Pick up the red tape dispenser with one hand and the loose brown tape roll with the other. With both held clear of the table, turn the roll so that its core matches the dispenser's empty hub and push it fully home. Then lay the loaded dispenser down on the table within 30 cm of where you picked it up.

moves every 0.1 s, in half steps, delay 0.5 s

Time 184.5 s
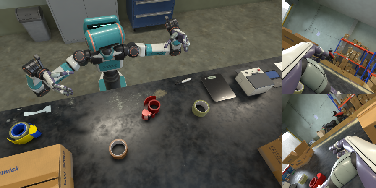C557 R412669378597515518518502402093t515490622i521603619m504605623r487605619l472601598e329736414 L547653432458520411419536546093t515510622i521397619m504395623r487394619l472398598e568728516

hold
R499494502 L499494502
R498484504e498484505 L498484504e499486502
R498470505498500499500e495468511 L498470505498500499500e499474502
R497456507e495458511 L499458508e497462507
R500450504e502452505 L500450504e496448514
R501450503e504450506 L499450502e496448514
R499454502e500454509 L499454502e497452512
R500460500e500458509 L500460500e497456512
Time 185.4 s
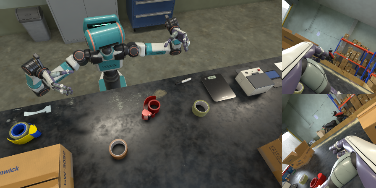C557 R412666379597515518518501402093t515490622i521603619m504605623r487605619l472601598e329735414 L547651432458520411419536546093t515510622i521397619m504395623r487394619l472398598e568726516

R500460500e501458507 L500460500e497456512
R500462500e501462507 L499462502e497460512
R500462500e501462507 L499462502e497458512
R500462500e501462507 L500464500e498460510
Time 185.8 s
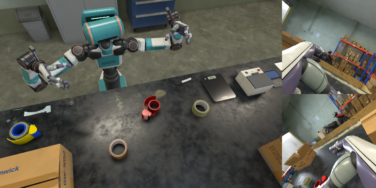C557 R412656380597515518518501402093t515490622i521603619m504605623r487605619l472601598e329724416 L547640434458519411419537546093t515510622i521397619m504395623r487394619l472398598e567716519

R500462500e502462505 L500462500e498460510
R501466498e502466505 L500464500e498462510
R501468498e502466505 L500466500e498462510
R500470500e501468507 L501470498e498468505
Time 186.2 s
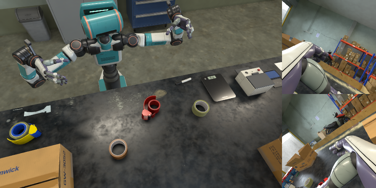C557 R412647380597515518518501402093t515490622i521603619m504605623r487605619l472601598e329715417 L547632434458519411419537546093t515510622i521397619m504395623r487394619l472398598e567706521

R498464499e504464506 L501466498e497462507
R498462499e504460506 L501462498e497458507
R501468498e500464509 L501468498e497464501
R502480496502500501500e499474508 L501480498e500480496
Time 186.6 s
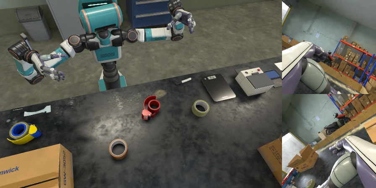C557 R412639379597515518518501402093t515490622i521603619m504605623r487605619l472601598e330707419 L547624433458519411419537546093t515510622i521397619m504395623r487394619l472398598e566697524

R502494496e500490504 L502494496502500501500e501492494
hold
hold
hold
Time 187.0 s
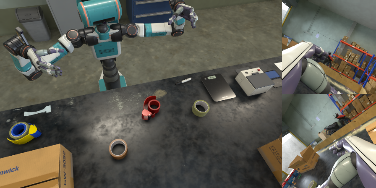C557 R412632379597515518518501402093t515490622i521603619m504605623r487605619l472601598e330699420 L547616433458519411419537546093t515510622i521397619m504395623r487394619l472398598e565688526

hold
hold
Rt500496499i500505498m500502499
Rt500487496i500515492m500510495r500506497l500502499
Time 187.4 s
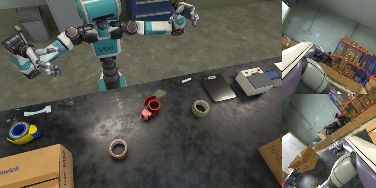C557 R412631378597515518518502402093t515490622i521603619m504605623r487605619l472601598e330696421 L547615432458520412419536547093t515510622i521397619m504395623r487394619l472398598e565686525

Rt498479491i500522486m500515491r500516491l499509494
Rt500478486i500521483m500520486r500521486l498516486
Rt500485487i500513487m500518485r500520485l498517484
Ri500508491m500512489r500510491l497514484
Rt501497495i500502496r500505494l498508490
Rr500503496
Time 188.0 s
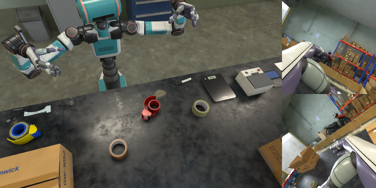C557 R412630378597515518518502402093t515486621i521609617m504608622r487607619l472602598e330696421 L547615432458520411419536547093t515510622i521397619m504395623r487394619l472398598e565686525

Rt500499499m500501499
L500500500
L502504496502500496500
L503512493505502493500
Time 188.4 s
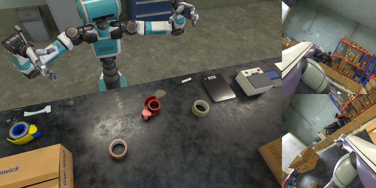C557 R412630378597515518518502402093t515464607i521630600m504630605r487630603l469620582e330696421 L547615432458520411419536547093t515510622i521397619m504395623r487394619l472398598e565686525

L507518488508502492500e501508492
L509526484509504489500e501512487
L510532478511506485500e500508485
L509538475514506482500e501510483
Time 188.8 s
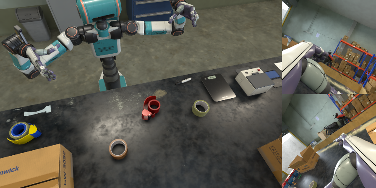C557 R412630378597515518518502402093t515463605i521630599m504632603r487632599l468624577e330696421 L547615432458520411419536547093t515510622i521397619m504395623r487394619l472398598e565686525

L508544473516508479500e501512478
L507552468518512475500e501516478
L506556466518516473500e501516474
L503560464519518471500e500514471
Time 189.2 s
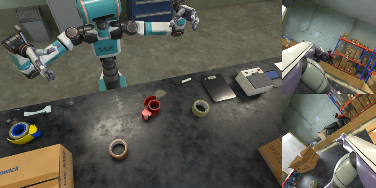C557 R412630378597515518518502402093t515463605i521630599m504632603r487632599l468624577e330696421 L549620429458529414423539551093t515510622i521397619m504395623r487394619l472398598e566688522

L497566462519522467500e499514469
L494568460518526464500e498516464
L490572458517530462500
L483572460515534461500
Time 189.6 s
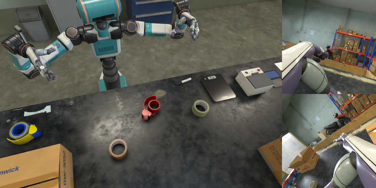C557 R412630378597515518518502402093t515463605i521630599m504632603r487632599l468624577e330696421 L550630423458544421433544560093t515510622i521397619m504395623r487394619l472398598e566690519

L478572462513538460500
L476572461510544458500e494510454
L471570461508548458500e493508456
L466566463504550456500e492506455
